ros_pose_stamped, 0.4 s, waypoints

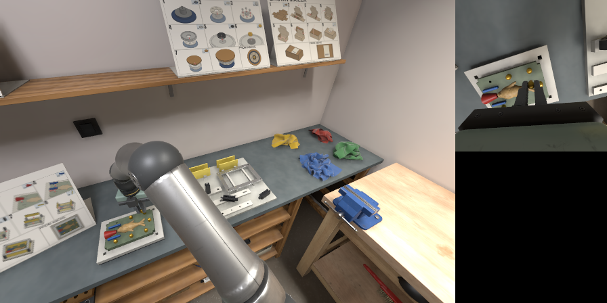R 578 257 954, 0 0 -100, -21 -98 0, 12. Base. Camera 11 114 1604, 73 -33 -60, -41 -91 0
pose: {position: {x: 0.5781, y: 0.2567, z: 0.9540}, orientation: {x: 0.994, y: -0.108, z: 0.001, w: 0.001}}
gripper: {position: 0.0119}
base: {forward: 0.0000, left: 0.0000, turn_left: 0.000}

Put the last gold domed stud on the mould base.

pose: {position: {x: 0.5958, y: 0.3543, z: 0.9407}, orientation: {x: 1.000, y: -0.018, z: 0.001, w: -0.002}}
gripper: {position: 0.0000}
base: {forward: 0.0000, left: 0.0001, turn_left: 0.000}
